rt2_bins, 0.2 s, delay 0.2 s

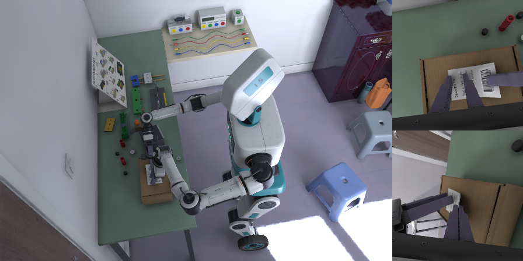R 546 -46 111, -5 84 -54, 7 -54 -84, 0. L 548 33 104, 34 3 -94, 8 -100 0, 26. Base. Camera 317 862 1673, -1 -58 -81, -100 8 -5

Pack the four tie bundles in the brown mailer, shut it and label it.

0 129 128 128 128 128 128 220 128 128 128 128 127 127 202 128 128 128
